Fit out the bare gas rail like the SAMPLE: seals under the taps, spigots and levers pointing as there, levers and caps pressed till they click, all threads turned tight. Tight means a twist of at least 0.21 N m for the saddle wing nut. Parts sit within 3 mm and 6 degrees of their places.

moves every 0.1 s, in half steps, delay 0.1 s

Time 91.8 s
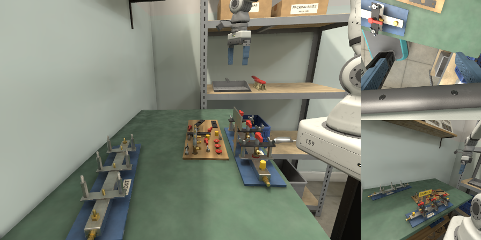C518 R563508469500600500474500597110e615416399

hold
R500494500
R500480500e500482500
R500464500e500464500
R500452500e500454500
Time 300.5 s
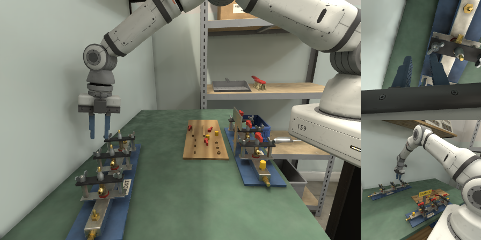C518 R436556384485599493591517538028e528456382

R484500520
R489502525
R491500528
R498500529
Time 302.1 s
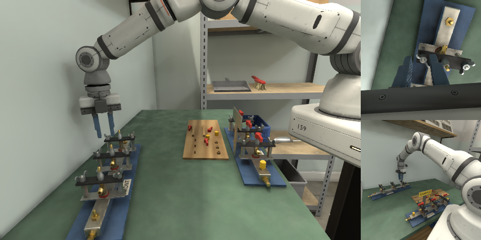C518 R439558391500600500592500539027e525463383

R503504498500500500497
R506508499
R504508500
R503506501
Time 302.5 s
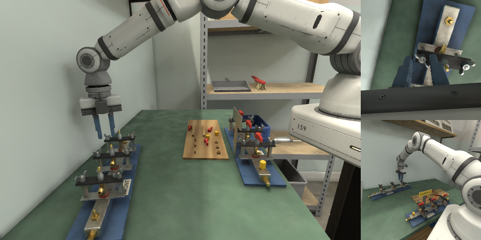C518 R440558390500600500592500539026e525463383

hold
hold
R500498500500500500476
hold
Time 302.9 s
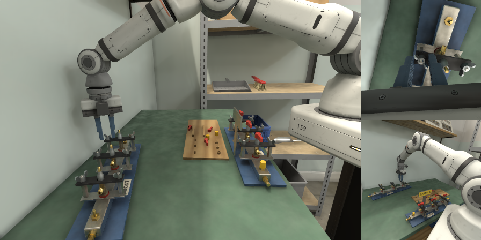C518 R440559390500600500592500539024e525463383

hold
hold
R500500500500506500500
R500500500500538500500
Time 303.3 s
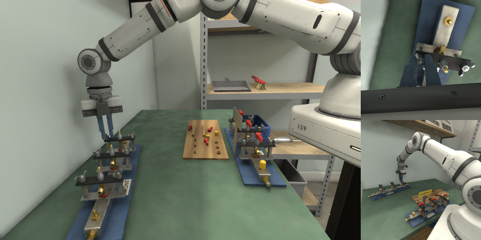C518 R440559391500600500592500539012e525463383

R500500500500572500500
R500500500500586500500
R500500500500586500500
R500500500500576500500
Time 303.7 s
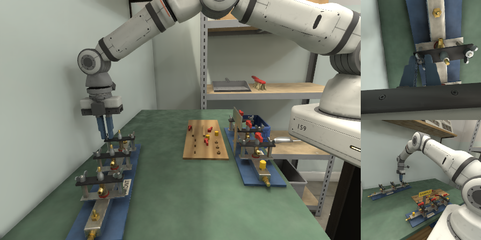C518 R440559390500600500600500497012e525463383

R500500500500564500500
R500500500500546500500
R502500499500530500500
R502500499500516500500
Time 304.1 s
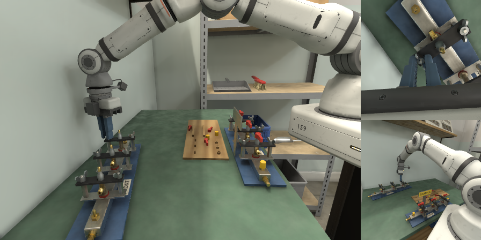C518 R440559391500600500588500453012e525463383

hold
hold
R502500499499502498510
hold
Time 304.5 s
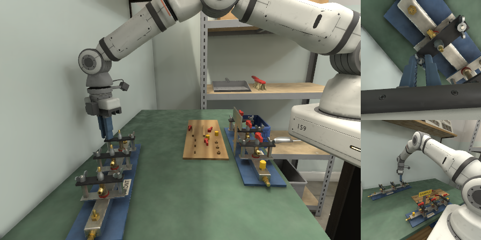C518 R440559391499600500585501448012e525462383

hold
hold
R500496500
R500484500
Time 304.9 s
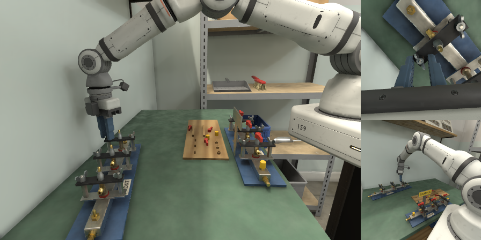C518 R440559390500600499585500447022e525463383

R504468503500500500504
R520454507500494500500
R540448514500488500500
R568454524500484500500
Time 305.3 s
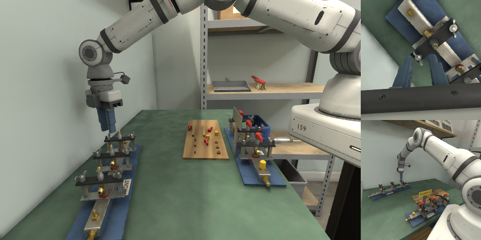C518 R443552391500600499586500450026e527458384

R590470530500482500500
R601484533500482500500
R603492532501482497500
R603498532501480497500
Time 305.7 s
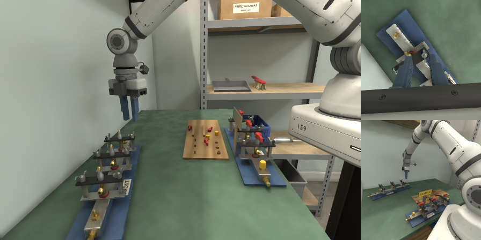C518 R462547398499600500592500461026e539440386

R603502532500480500500
R604504534500480500500
R602508535499482498500
R601512533501482497500
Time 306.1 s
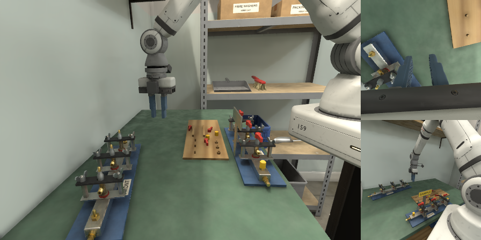C518 R484547405499600500597501475026e550427390

R601514533501480497500
R600514531500480500500
R598516532500482500500
R587518529499484498500
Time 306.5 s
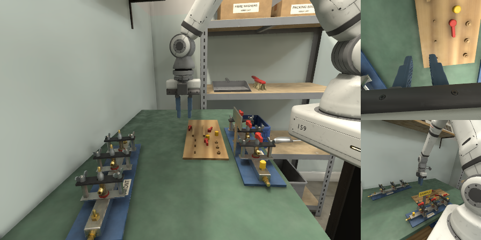C518 R505550411499600500599501489026e560420394

R575520524501486497500
R558518518502488499500
R545516514500490500500
R528514509500494500500
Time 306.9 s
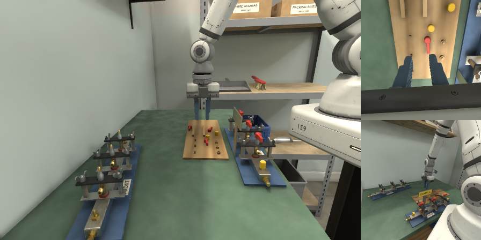C518 R520554416500600500600500499026e566417397

R517512506500496500500
R508508502
hold
hold
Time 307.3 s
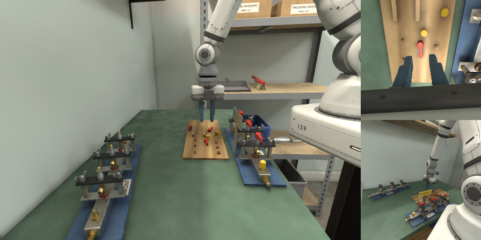C518 R523557417500600500600500502026e566417399

R500500500
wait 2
R500508500
R500518500
R500528500
R497536499
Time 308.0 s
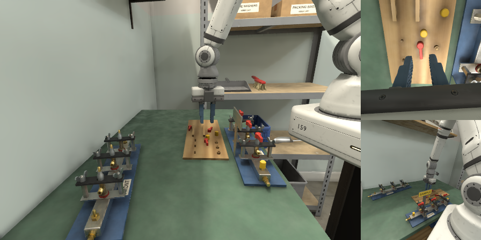C518 R523558417500600500600500502026e565418399

R497540499
R500540500
R500540500
R500540500
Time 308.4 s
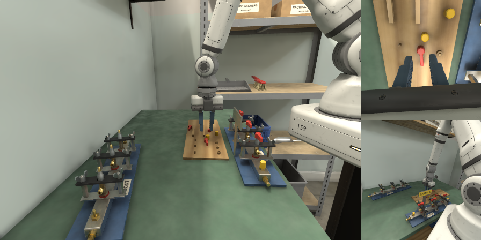C518 R523567417500600500600500502026e558423402

R500536500
R500530500
R502522499
R502516499
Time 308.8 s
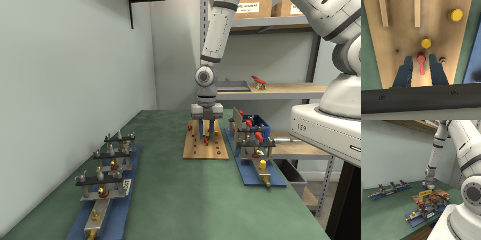C518 R523575417500600500600500502026e553428404

R500510500
R500506500
hold
hold
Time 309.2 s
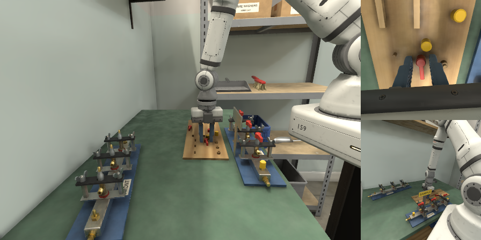C518 R523577417500600500600500502026e551430405

R500500500500500500474
hold
hold
hold
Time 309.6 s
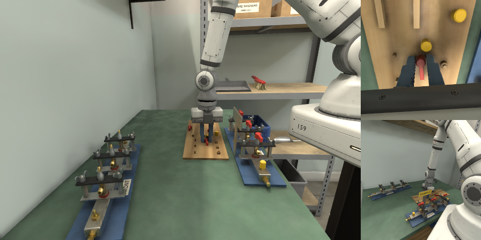C518 R523577417500600500600500502016e551430405

hold
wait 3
R501484502
R501464502
R500440500
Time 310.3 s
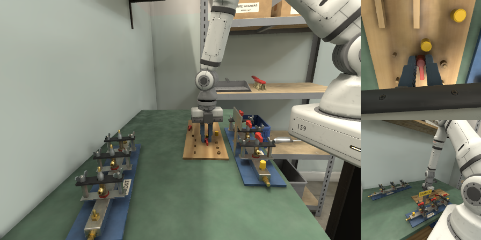C518 R523576417500600500600500502015e552430405

R498422497
R490412487
R478412473
R457432448501498497500
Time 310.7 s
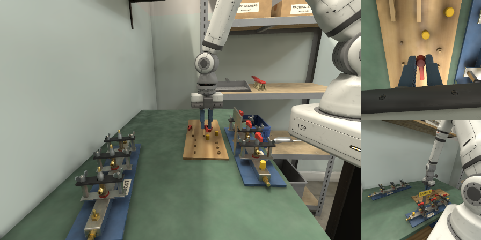C518 R522561416500600500600500502015e562419399

R439458428499496498500
R428476416
R429482414500498500500
R429486414500496500500
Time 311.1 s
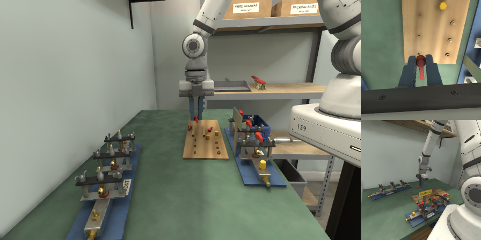C518 R510550402501600500600499504015e564416389

R428488412
R426492413498498501500
R426492413498498501500
R428494412498496501500
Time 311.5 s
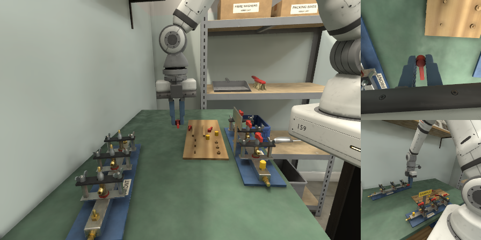C518 R495547384501600500600499506015e558420380

R428496412
R428498412499498503500
R428500412499496503500
R429500414
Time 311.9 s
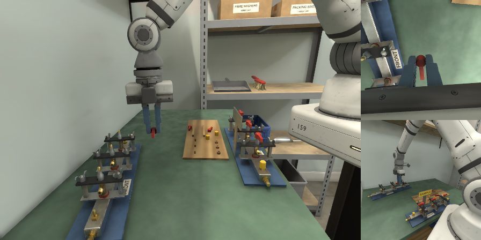C518 R479546365501600500600499508015e550427371

R428502416500496500500
R435504424
R445508434
R457508448498498501500
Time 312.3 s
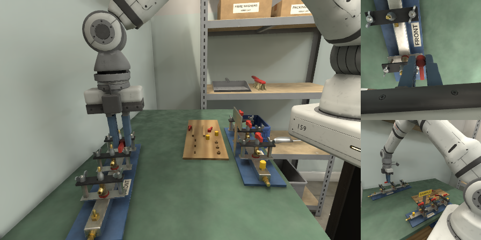C518 R464547347501600500599499510015e541437361

R469508460
R478508473
R487508484
R493506492
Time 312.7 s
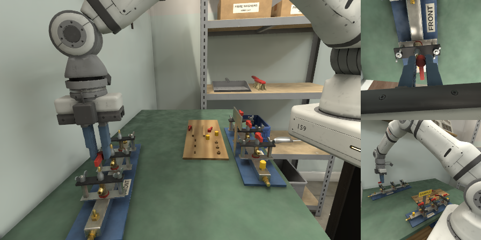C518 R457549338501600500599499511015e537445357

R498504497
hold
R501500502
hold
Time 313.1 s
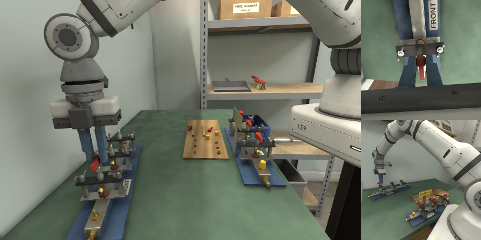C518 R456550337500600500599500511015e536447356

hold
R500500500
R500502500
R500506500
R498508501
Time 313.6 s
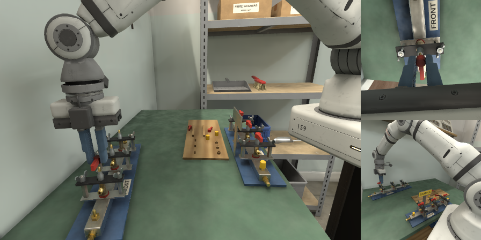C518 R456550337500600500599500511015e536447356

R497508499
R500510500
R502510499
R500510500
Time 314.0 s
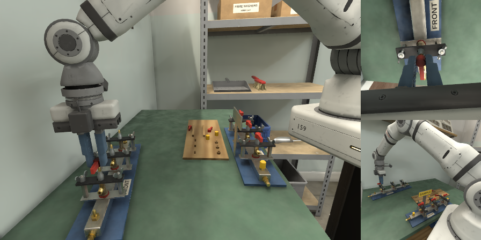C518 R456552337500600500599500511015e535448356

R500508500
R500510500
R500510500
R500510500
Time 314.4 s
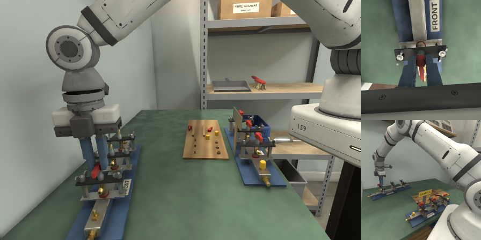C518 R456554337501600500599500511015e534449356

R500510500
R501514502
R501518502
R501522502
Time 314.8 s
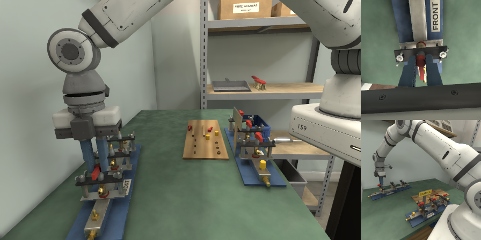C518 R456555337500600500599500511015e534449356

R503526501
R497500499500500500500
hold
hold
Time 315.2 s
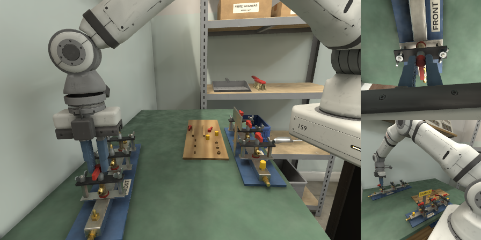C518 R456555337500600499599500511015e534449356

hold
hold
R498496501
R498494501
hold
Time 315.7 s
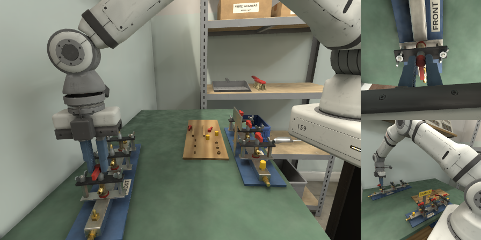C518 R456555337500600499599500511015e534449356

hold
R500500500
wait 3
R500500500500500500510
hold
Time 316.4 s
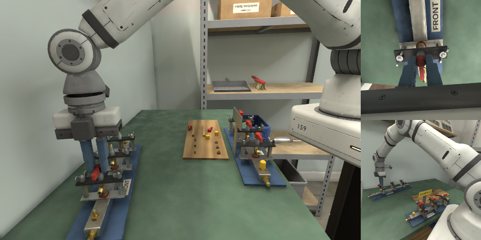C518 R456555337500600499599500511015e534449356

hold
hold
R501492502
R501474502
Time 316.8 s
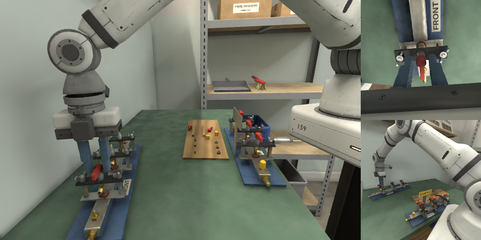C518 R456555337500600499599500511025e534449356

R505462513500502500500
R515464540
R529476569500504500500
R538486589500506500500
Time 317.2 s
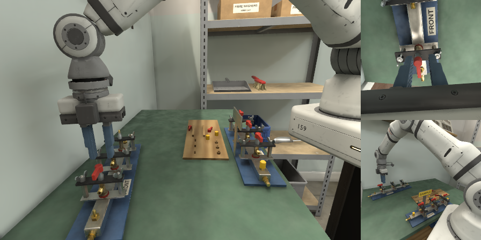C518 R458548343500600499599500510025e537444358

R546494598500508500500
R548500602500506500500
R546504603502506499500
R545508601502506499500
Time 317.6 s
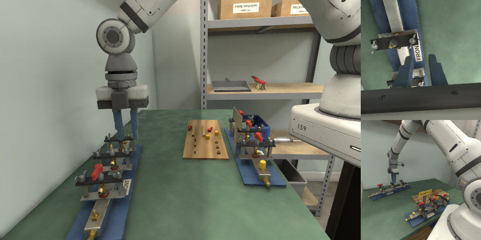C518 R467548363499600499600501505025e542435369

R545510601502506499500
R546510603500508500500
R546512603500508500500
R547514600502506499500
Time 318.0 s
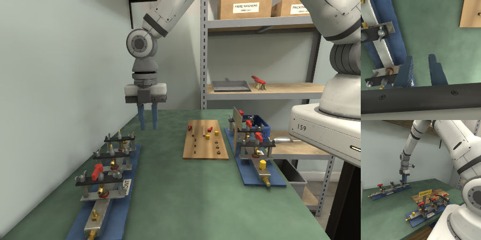C518 R477550385499600499600501500025e547429379

R544514599502506499500
R545514601500506500500
R546516603500506500500
R545518601502506499500
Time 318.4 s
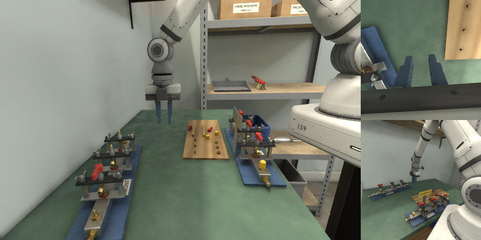C518 R487553407499600499600501496025e550427391

R544518599502508499500
R544520599502508499500
R545520601500506500500
R544522599500506500500
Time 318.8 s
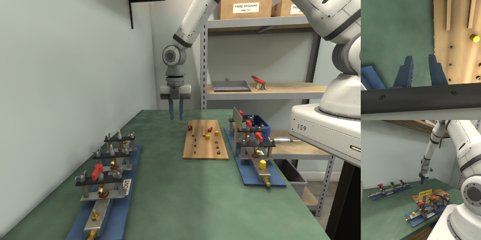C518 R496557428500600500600500490025e553428403

R541522594502506499500
R538522584502506499500
R532520569
R523518554500504500500
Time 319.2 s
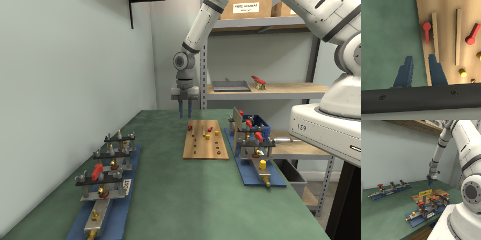C518 R505562448500600500599500486025e555431414

R517516539
R512512525502502499500
R507508517
R502506508
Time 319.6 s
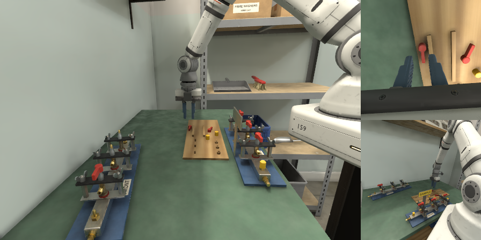C518 R509565455500600500599500485025e556434420

hold
hold
R502500499
hold
hold
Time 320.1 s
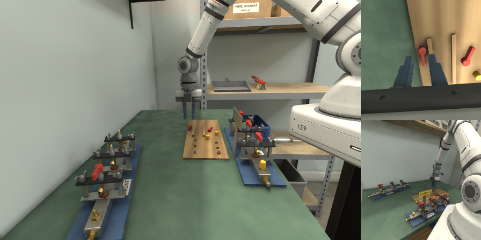C518 R509566456500600500599500484025e556434421

R500506500
R502514499
R504522500
R504526500500498500500
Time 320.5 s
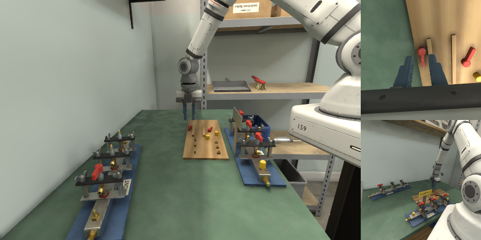C518 R509567456500600500599500484025e556435421

R503526501
R500524500
R500520500
R500514500
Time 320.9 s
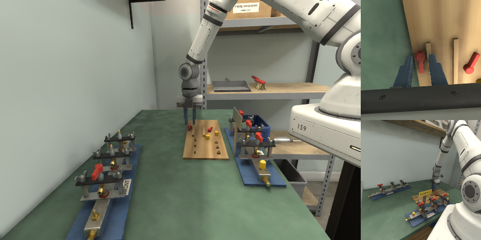C518 R510573456500600500599500485025e554438423

R500508500
hold
hold
R500500500500500500475
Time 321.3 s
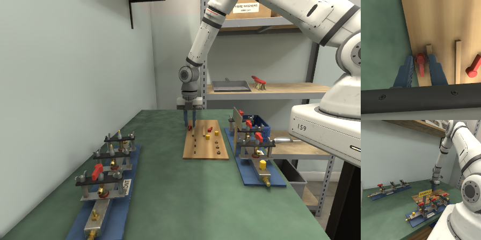C518 R509575456500600500599500485025e553440424

hold
hold
hold
hold
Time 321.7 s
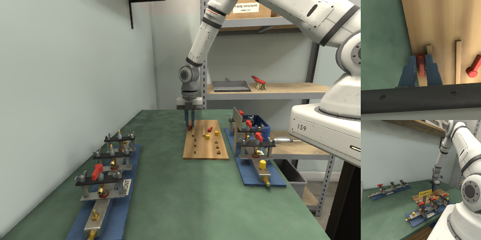C518 R509575456500600500599500485014e553440424

hold
R499486498
R497470495
R487458477500498500500
R474456457500496500500
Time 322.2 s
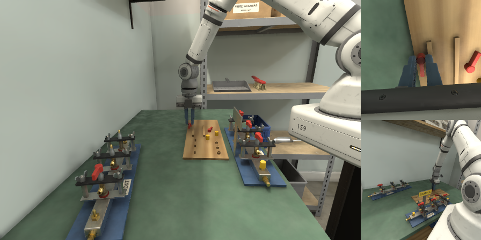C518 R509571455500600500599500485014e554438423

R460458437500494500500
R453460423500492500500
R450464418500492500500
R449468416498494501500
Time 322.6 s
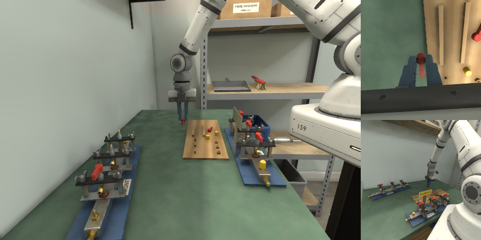C518 R500562441500600501600500490014e553432413

R448472415498494501500
R446474416500494500500
R448476415500492500500
R448478415498492501500
